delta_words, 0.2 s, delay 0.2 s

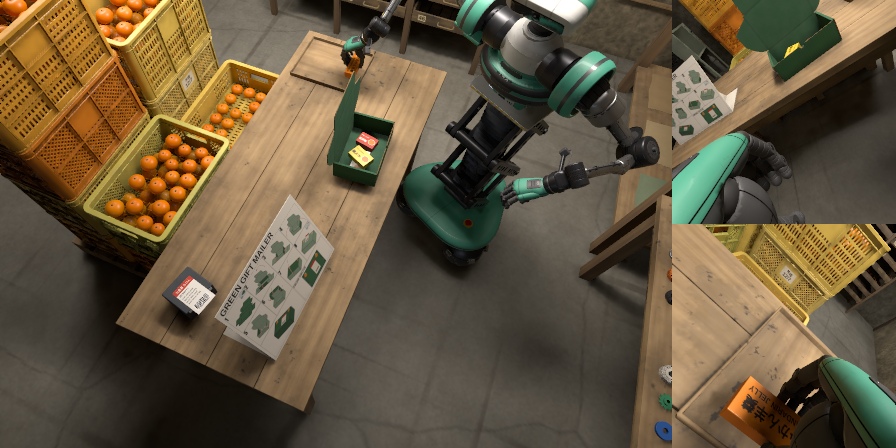R 83 1323 1431, 7 100 3, -94 5 32, 37, tips 16 15 124, 20 67 125, 4 67 125, -13 65 122, -27 64 109. L 602 1243 732, 0 100 -1, 98 0 -20, 36, tips 15 -22 124, 21 -72 125, 4 -72 126, -12 -73 122, -28 -75 109. Base. Camera 1409, 1 89 46, 100 -1 0

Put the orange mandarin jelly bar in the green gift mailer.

R right 51 up 59 near 45 tipaway 4 ccw 8 tipright 13 close 15t500515497i501493498m500497499r500497499l500501500 L right 0 open 1t500500500i500500500m500500500r500501500l500500500 B500500500
